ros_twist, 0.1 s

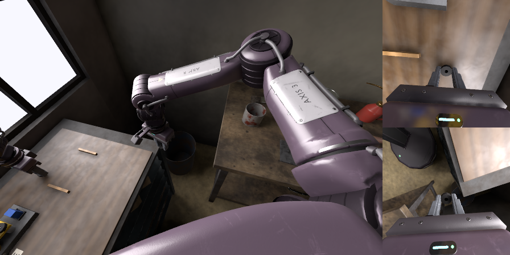R 482 -17 114, 0 0 -100, 77 64 0, 26. L 569 498 33, 0 0 -100, 57 82 0, 28. Base. Camera 129 -22 661, 58 -20 -79, -32 -95 0

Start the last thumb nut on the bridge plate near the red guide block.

right_twist: {linear: {x: 0.008, y: 0.077, z: 0.035}, angular: {x: 0.00, y: 0.01, z: 0.23}}
right_gripper: {position: 0.000}
left_twist: {linear: {x: 0.008, y: -0.071, z: 0.072}, angular: {x: 0.06, y: -0.01, z: 0.25}}
left_gripper: {position: 0.000}
cmd_vel: {linear: {x: 0.000, y: 0.000}, angular: {z: 0.00}}
